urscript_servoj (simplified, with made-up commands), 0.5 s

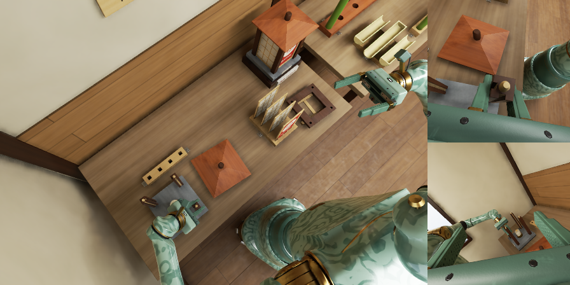R joints 46 52 -18 123 -75 61 -26, 393 -124 568, 15 99 -7, 92 -17 -35, 110. L joints -16 70 4 100 -91 79 -105, 343 385 195, 15 -66 -74, -98 -22 0, 24. Torso joints 446. Base. Camera 267 365 1215, 26 -13 -96, -44 -90 1
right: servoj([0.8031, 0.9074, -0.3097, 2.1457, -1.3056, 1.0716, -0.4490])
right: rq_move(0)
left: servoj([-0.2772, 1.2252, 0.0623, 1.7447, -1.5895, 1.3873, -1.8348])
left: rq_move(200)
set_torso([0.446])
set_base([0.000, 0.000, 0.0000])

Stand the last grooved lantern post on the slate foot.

right: servoj([0.8058, 0.9060, -0.3123, 2.1447, -1.3073, 1.0715, -0.4477])
left: servoj([-0.2597, 1.2171, 0.0396, 1.7319, -1.5918, 1.3842, -1.8437])
left: rq_move(255)
set_base([0.000, 0.000, -0.0001])
